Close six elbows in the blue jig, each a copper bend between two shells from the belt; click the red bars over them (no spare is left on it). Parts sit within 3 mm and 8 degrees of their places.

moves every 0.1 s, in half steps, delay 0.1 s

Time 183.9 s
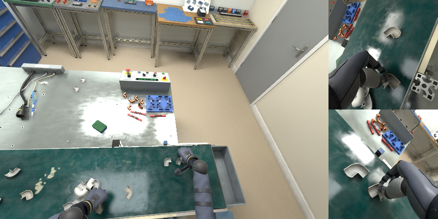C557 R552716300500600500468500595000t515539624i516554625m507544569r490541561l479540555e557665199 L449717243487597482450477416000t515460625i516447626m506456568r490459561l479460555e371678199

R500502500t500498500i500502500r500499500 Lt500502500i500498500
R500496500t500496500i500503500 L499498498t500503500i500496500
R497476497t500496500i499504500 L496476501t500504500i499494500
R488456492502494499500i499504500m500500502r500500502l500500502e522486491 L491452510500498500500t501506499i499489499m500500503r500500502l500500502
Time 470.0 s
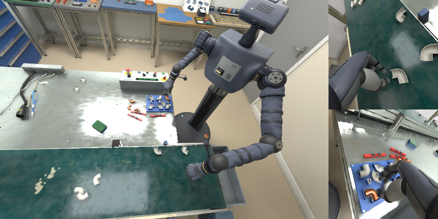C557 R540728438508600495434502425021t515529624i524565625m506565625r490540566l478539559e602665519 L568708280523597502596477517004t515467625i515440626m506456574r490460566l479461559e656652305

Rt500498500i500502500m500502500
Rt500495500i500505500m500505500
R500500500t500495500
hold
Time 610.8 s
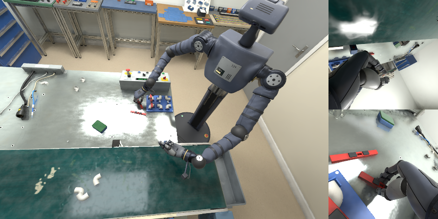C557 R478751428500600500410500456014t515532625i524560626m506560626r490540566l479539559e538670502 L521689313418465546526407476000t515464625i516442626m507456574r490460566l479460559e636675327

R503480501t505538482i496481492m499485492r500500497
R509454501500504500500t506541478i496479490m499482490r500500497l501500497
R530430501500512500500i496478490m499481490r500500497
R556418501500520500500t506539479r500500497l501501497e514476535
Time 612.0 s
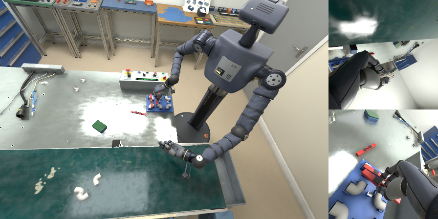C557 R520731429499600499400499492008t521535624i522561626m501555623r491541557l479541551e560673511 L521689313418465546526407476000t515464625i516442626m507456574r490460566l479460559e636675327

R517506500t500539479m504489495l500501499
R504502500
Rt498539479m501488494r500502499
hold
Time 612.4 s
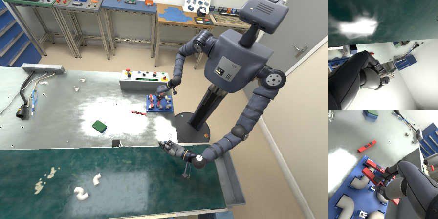C557 R523732429500600500400500494009t522535624i523561626m506556624r490542556l478542551e564675510 L521689313418465546526407476000t515464625i516442626m507456574r490460566l479460559e636675327

hold
R500500500496490501500t497539479
R501502502491478504500
R501504504489474504500
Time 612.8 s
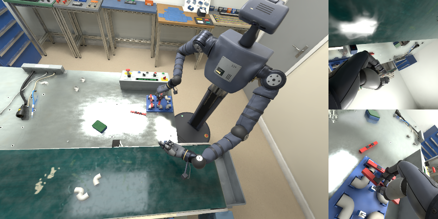C557 R523732429499600498401499489009t520535624i523561626m505557624r490543556l478542550e563674512 L521689313418465546526407476000t515464625i516442626m507456574r490460566l479460559e636675327

R499504503489474504500
R499504503489474504500t498538479m500485491
R501504502490474506500e480460525
R501506502
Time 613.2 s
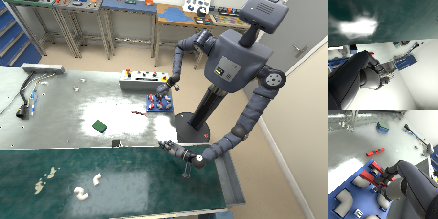C557 R523733429497599489405493469010t515536624i523560626m505560625r490543556l478542550e560665519 L521689313418465546526407476000t515464625i516442626m507456574r490460566l479460559e636675327

R502510499498496501500t503537480i496476489m501480490
R502516499
R500518500i495480491m498478489
R500516500t514535482i494486493m493477488
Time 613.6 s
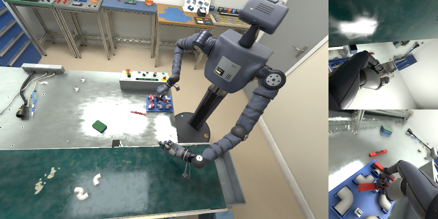C557 R523736429496599487407492465003t502539621i526551623m511563626r490543556l478542550e559663520 L521689313418465546526407476000t515464625i516442626m507456574r490460566l479460559e636675327

R500514500t521533483i495490494m496475486
R500514500t523534483i495489494m498474485
R500510500t523534482i495488493
R503508501t523535482i495485493
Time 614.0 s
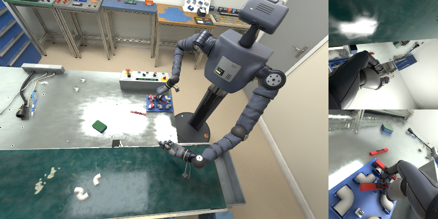C557 R523739429496599487407491465005t502538621i525553624m507563626r490543556l478542550e560665519 L521689313418465546526407476000t515464625i516442626m507456574r490460566l479460559e636675327

Rt524535482
Rt524536481i493485493
Rt524536480i491485492m496474485
hold
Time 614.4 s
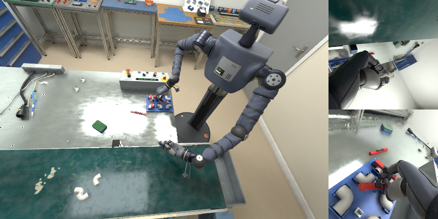C557 R523739430495599487407491465005t504538622i528552624m509563626r490543556l478542550e560665519 L521689313418465546526407476000t515464625i516442626m507456574r490460566l479460559e636675327

Rt525537479i491483491
hold
R502508499
R500508500
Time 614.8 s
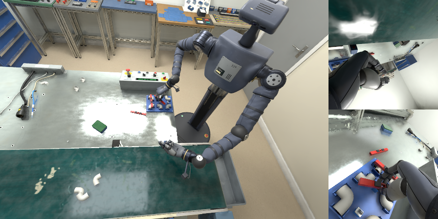C557 R523739429495599487407491465008t508535623i524556625m506561625r490543556l478542550e560665519 L521689313418465546526407476000t515464625i516442626m507456574r490460566l479460559e636675327

R498506501m499480489
Rt509541477i495474487m499487493
R505504502t499538480i496473487m500491496
R504506500t494535482i496471486m501495498
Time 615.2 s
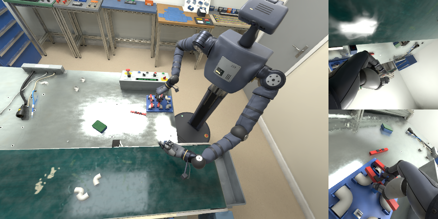C557 R522739429496599487407491465002t532539622i522562626m504549620r490543556l478542550e560665519 L521689313418465546526406476000t515464625i516442626m507456574r490460566l479460559e636675327

Rt491532483i497470485
R502508499499500498500t489531484
R502510499t488531483m500497498
R501510502499500498500t487532483
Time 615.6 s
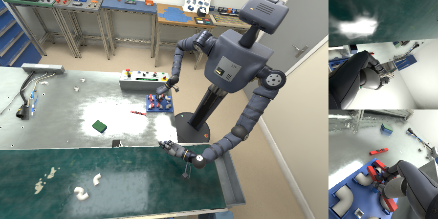C557 R523739429496599486407491465001t533540622i522562626m505549620r490543556l478542550e560665519 L521689313418465546526407476000t515464625i516442626m507456574r490460566l479460559e636675327

Rt485532483
R503510503500500500500
R503512501499502498500t484532483m500496499
R501512502499502498500t483532483
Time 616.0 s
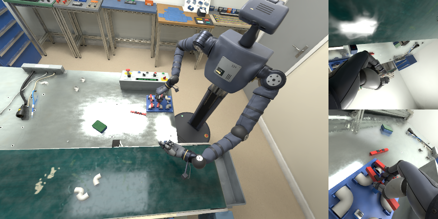C557 R522740429496599486407491465003t531540622i522563626m506552621r490543556l478542550e561665519 L521689313418465546526407476000t515464625i516442626m507456574r490460566l479460559e636675327

R501510502t483532482
Rt482533482
R499512503499500498500
R497500499500500500500t484536480i496472487
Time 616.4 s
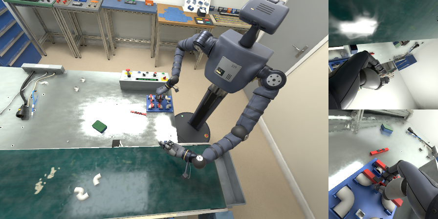C557 R523741429496599485406491466008t523535624i523560626m506556624r490543556l478542550e561665519 L521689313418465546526407476000t515464625i516442626m507456574r490460566l479460559e636675327

Ri496475489m499488494
hold
hold
hold
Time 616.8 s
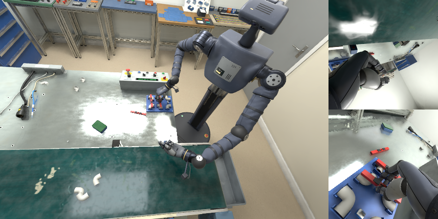C557 R523741429497599485406492466009t520534624i524560626m505556624r490543556l478542550e561666519 L521689313418465546526407476000t515464625i516442626m507456574r490460566l479460559e636675327

R494498500
R494500500
R494508502
R494516502
R494522502
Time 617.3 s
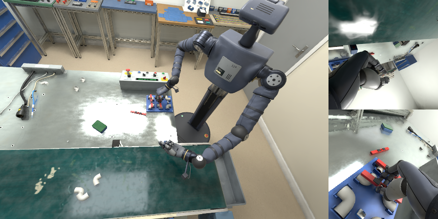C557 R523741429496599484406491467009t519534624i524559626m505556624r490543556l478542550e562666519 L521689313418465546526407476000t515464625i516442626m507456574r490460566l479460559e636675327

R494526502
R494524502
Rt503541478i495479490m501486492
R497522503
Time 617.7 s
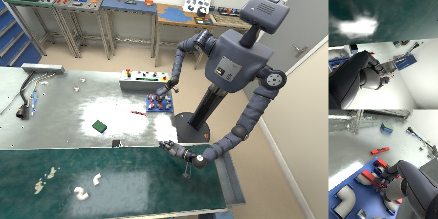C557 R523742428496599484406490467009t518533624i525558626m505555623r490543556l478542550e563667518 L522688313418465546527407476000t515464625i516442626m507456574r490460566l479460559e636675327

R498520501
R501508497t499543478i490482492m496489494
R501496497
R499490498i493480491m497488493
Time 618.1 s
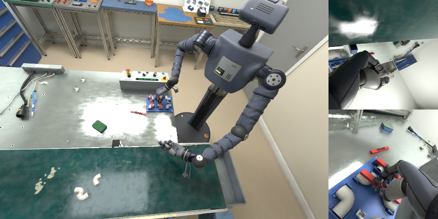C557 R523743429496599484406491466009t521533624i523559625m507555623r490543556l478542550e562667518 L521689313418465546526407476000t515464625i516442626m507456574r490460566l479460559e636675327

R498484501t501540479i498477490m499486492
Rt500539479i501476489
Rt499540479i499478490
Ri494481491
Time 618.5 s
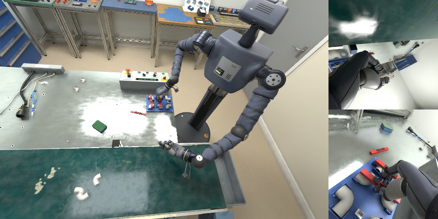C557 R523741429496599485406491466009t522533624i525558625m509555623r490543556l478542550e562666519 L521689313418465546526406476000t515464625i516442626m507456574r490460566l479460559e636675327

R499496496t498541479i497479491
Rt497540479i499478490
Ri496481491
hold
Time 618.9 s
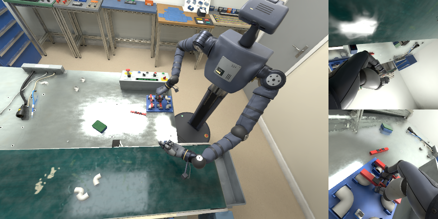C557 R523740429496599485406491466009t521532625i522558625m509555623r490543556l478542550e562666519 L521689313418465546526407476000t515464625i516442626m507456574r490460566l479460559e636675327

R499500498
R499504498t498542478i493483493
R501510497
R499520498e498506494
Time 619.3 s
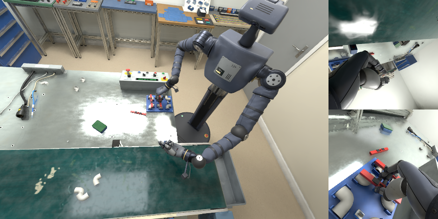C557 R523741429496599485406491466009t521532625i525558625m509554622r490543556l478542550e562666519 L521689313418465546526407476000t515464625i516442626m507456574r490460566l479460559e636675327

R497526499i496481492
R500528500
R498528501t500542478i497479491m496488494
R498528501
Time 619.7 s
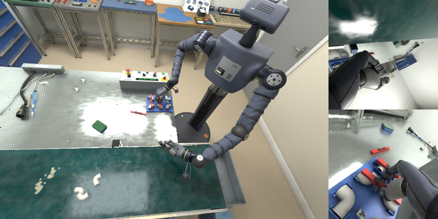C557 R523743429495599484407490466009t521532625i522558625m508554622r490543556l478542550e562667518 L522688313418465546527407476000t515464625i516442626m507456574r490460566l479460559e636675327

hold
R497520503
R495496504
R494474502
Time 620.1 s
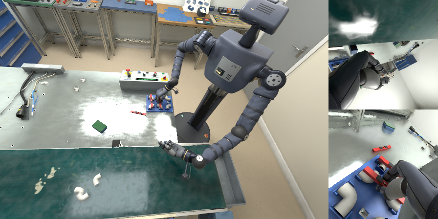C557 R523746429496599485407491465003t521537623i517557625m502553622r490543556l478542550e563668517 L521689313418465546526407476000t515464625i516442626m507456574r490460566l479460559e636675327

R494466500
R494464500
R494472500
Rt498523487i502482492m501494497
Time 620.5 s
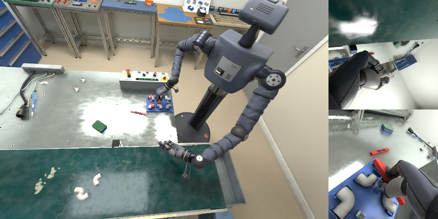C557 R522740428496599485407491466000t523551618i517554624m504546618r490543556l478542550e562666519 L521689313418465546526407476000t515464625i516442626m507456574r490460566l479460559e636675327

R501500502t497517490i503484493m501499500
Rt496515492i502483493m501502502
Rt493509496i499486495m501505504
Rt493511495i497485494m501503502
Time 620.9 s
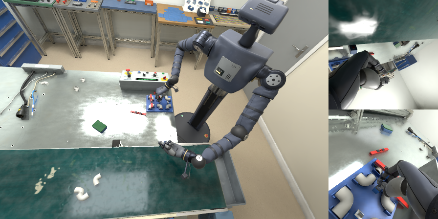C557 R522740429496599485406491466000t526551619i525557626m505544618r490543556l478542550e562666519 L521689313418465546526407476000t515464625i516442626m507456574r490460566l479460559e636675327

Rt489493505i499493499m501506506r500497510l501497509
Rt490493505m501505506
R499498498t491493503i500496499m501507505
R500482500t491502499i498491497m500504503r500501500l500501500
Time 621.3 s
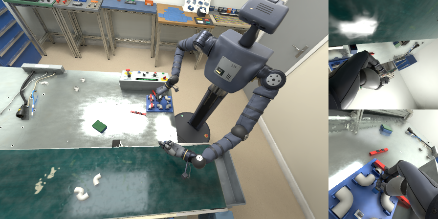C557 R522740429496599485406491466000t525547623i525557627m506544621r490540565l479539558e561665519 L521689313418465546526407476000t515464625i516442626m507456574r490460566l479460559e636675327

R493462505502500499500t492503498r500500498l500500498e475474512
R467448524507500497500t496499499i499498499m500504501e442446517
R442444543516500496500t497488501i501509500m501514502r500500501l500500501e421422519
R431454549517500495500t497480501i501515500m501519501r500500502l500500502e421416512
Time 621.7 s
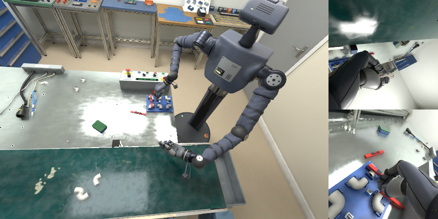C557 R517731433497599489406493466000t517543623i524555626m506551624r490540563l479539557e555659522 L521689313418465546526407476000t515464625i516442626m507456574r490460566l479460559e636675327

R434466544516502496500t498482501i500514500m500516501r500500502e431420506
R452476530512502497500e452444500
R473486518t500496500e473466498
R489494509502500499500e489484500
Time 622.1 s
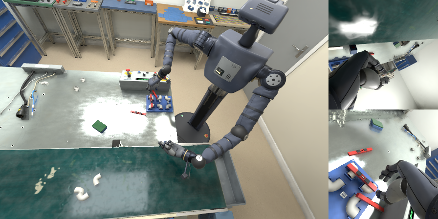C557 R505724441500600499406499466031t515524624i524569626m506570625r490540566l479539559e541643523 L521689313418465546526407476000t515464625i516442626m507456574r490460566l479460559e636675327

Re497496499
hold
hold
R507492501502500499500t500504500i500496500m500496500
R518486501t500505499i500497499m500497499
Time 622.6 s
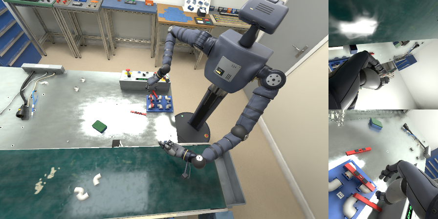C557 R504724442500600499406500466032t515523624i524570626m506570626r490540566l479539559e539640523 L521689313418465546526407476000t515464625i516442626m507456574r490460566l479460559e636675327

R532494500t500503500i500497500m500497500
R543508500501500497500t500503500i500498500m500498500
R538534502t500500501i500499500m500499500
R526554500502500499500
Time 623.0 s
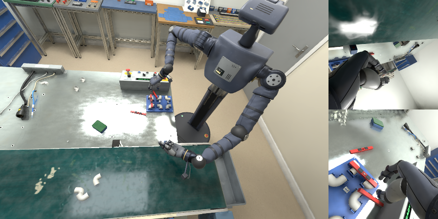C557 R511723442501600501406501466024t515528624i524566626m506566625r490540566l479539559e542641524 L521689313418465546526407476000t515464625i516442626m507456574r490460566l479460559e636675327

R514548498502498499500t500499500i500501500m500501500
R508530499501498497500
R504514500
hold
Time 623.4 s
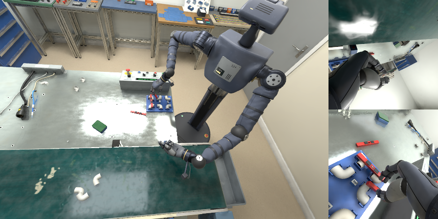C557 R515732442502600502406503465024t515527624i524566625m506566625r490540566l479539559e546649523 L521689313418465546526407476000t515464625i516442626m507456574r490460566l479460559e636675327

hold
hold
R499504498502500499500e493504494
R500512496504500499500e494512490
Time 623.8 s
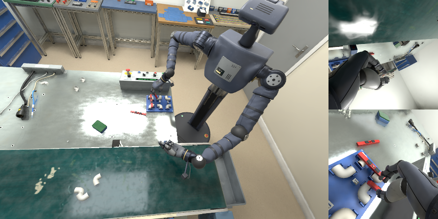C557 R515733442503600502406503465024t515527624i524566625m506567625r490540566l479539559e546650523 L521689313418465546526407476000t515464625i516442626m507456574r490460566l479460559e636675327

R500528496e504524490
R502540499e516530491
R501534502e515524494
R501522502e509514494
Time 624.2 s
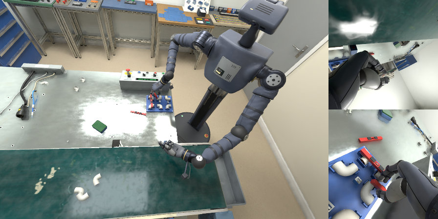C557 R515740442504600504406505465024t515527624i524566625m506567625r490540566l479539559e547654521 L521689313418465546526407476000t515464625i516442626m507456574r490460566l479460559e636675327

R503514501e505508496
R500510500t500504500i500496500m500496500
R500506500t500505500i500495500m500495500
R500504500t500505500i500495500m500495500
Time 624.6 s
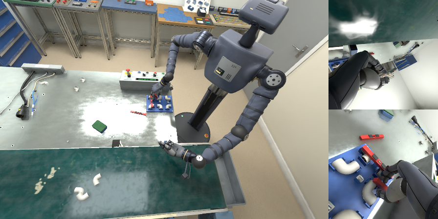C557 R515743442503600503406504465020t515529624i524564625m506564625r490540566l479539559e549656521 L521689313418465546526407476000t515464625i516442626m507456574r490460566l479460559e636675327

Rt500504500i500495500m500495500
Rt500504500i500495500m500495500
Rt500499500i500495500m501500500
Ri500494500
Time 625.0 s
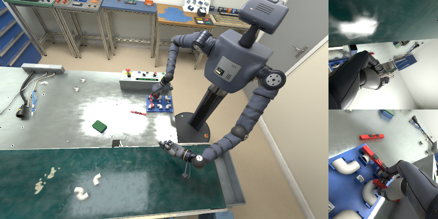C557 R515743442503600503406504465011t515533625i524558626m506560626r490540566l479539559e549657520 L521689313418465546526407476000t515464625i516442626m507456574r490460566l479460559e636675327

Rt500503499i500499499m500498499
Rt501510498i499498499m499495499r500500499
R500496500t501514496i499497498m499493498r500500497l501501498
R499492498t501515496i498494498m499493497
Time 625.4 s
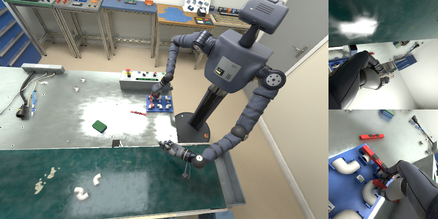C557 R515743442503600503406504465010t515533624i524557626m506559626r490540565l479539559e549657521 L521689313418465546526407476000t515464625i516442626m507456574r490460566l479460559e636675327

R500484496t501509497i499495498m500495497r500500497l501500497
R501476493m500495498r500500497l500500498
R503464490m500496499l500500498
R502452488r500500497l500500498
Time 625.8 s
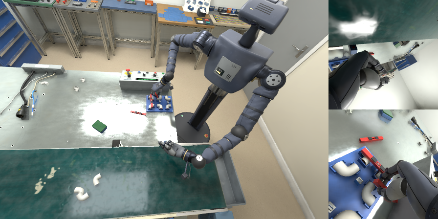C557 R515739441503600503406504465008t514534624i524557625m507558625r490540561l479539556e548655521 L521689313418465546526407476000t515464625i516442626m507456574r490460566l479460559e636675327

R501448487
R500448485r500501497l500501498e476478499
R501456487e478482498
R501468491e486488497
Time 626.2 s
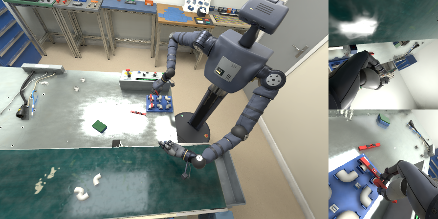C557 R516727438503600503406504465008t515534624i524557625m507558625r490541558l479540553e544651521 L521689313418465546526407476000t515464625i516442626m507456574r490460566l479460559e636675327

R500482496t502509498r499501499l500501498e493494499
Re497498499
hold
Rr500501499
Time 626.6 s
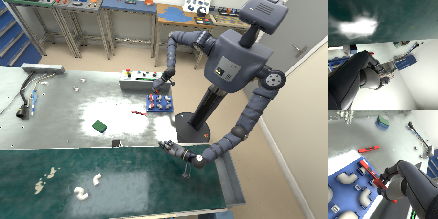C557 R516724437503600503406504465008t515534624i524557625m507558625r490542557l478541551e542649521 L521689313418465546526407476000t515464625i516442626m507456574r490460566l479460559e636675327

hold
R502496488503498501500
R503492471503492503500
R505486444507484506500
R506484420510478509500
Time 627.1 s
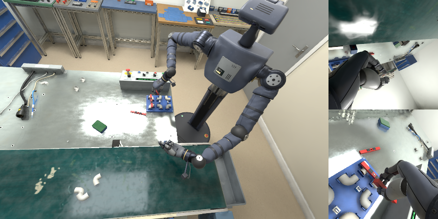C557 R516723434502600505407504463008t515534624i524557625m507558625r490542556l478541551e541652519 L521689313418465546526407476000t515464625i516442626m507456574r490460566l479460559e636675327

R508486397511472511500
R509490384513466512500
R512494379512464514500
R512500379510466515500
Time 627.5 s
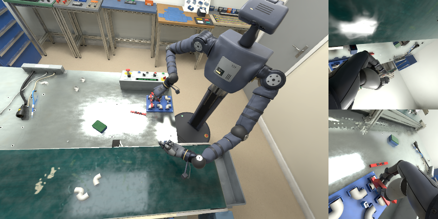C557 R517721413492599513417501444008t515534624i524557625m507558625r490542556l478541551e538671502 L521689313418465546526406476000t515464625i516442626m507456574r490460566l479460559e636675327

R510514381509466516500
R510530386509466516500t501511497i499494498m499495497
R510552397507466517500t501512496e501526416
R509570410505466517500t501513496i498493498e504518434
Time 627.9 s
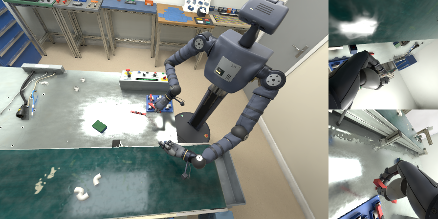C557 R519724387476596518434498425008t515534624i524557625m506557625r490542556l478541551e538684477 L521689313418465546526407476000t515464625i516442626m507456574r490460566l479460559e636675327

R507580432502470516500e509516453
R507576452501474513500
R505556470501480508500
R502536484500488504500
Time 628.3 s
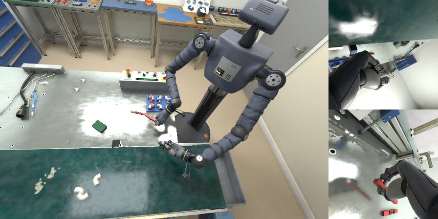C557 R520739370461591514454494411008t515535624i523557626m506557625r490542556l478541551e539687465 L521689313418465546526407476000t515464625i516442626m507456574r490460566l479460559e636675327

R500518496499496503500
Rt501510497i499493497
Rt501508498i500494498m500497499
hold
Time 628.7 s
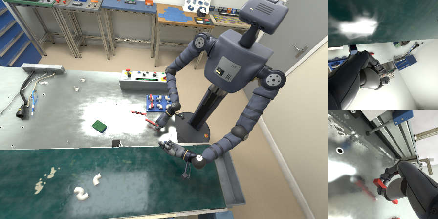C557 R521744368458590512459493409008t515534624i523557626m506557625r490542556l478541551e540688463 L521689313418465546526407476000t515464625i516442626m507456574r490460566l479460559e636675327

R500502500i499495498
R502516499498498501500m500496498
R504528500
R503528501
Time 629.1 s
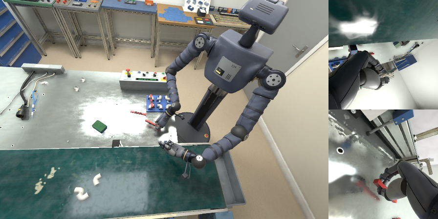C557 R521745368458590511459493409008t514534624i524557625m506558625r490542556l478541551e540688463 L521689313418465546526407476000t515464625i516442626m507456574r490460566l479460559e636675327

R500520500
R500514500499500498500
R500510500t501507498i499496499m500498499
R500506500t500502500i500499500m500499500
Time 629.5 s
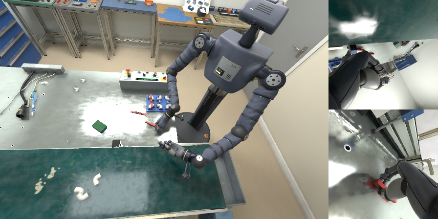C557 R521750368458590511460493409008t514534624i523557625m507557625r490542556l478541551e542689463 L521689313418465546526407476000t515464625i516442626m507456574r490460566l479460559e636675327

R500504500t500499500i500501500m500501500
Rt500498500i500503500m500502500
R500502500t500498500i500505500m500504500
R500490500t500497500i500506501m500505500
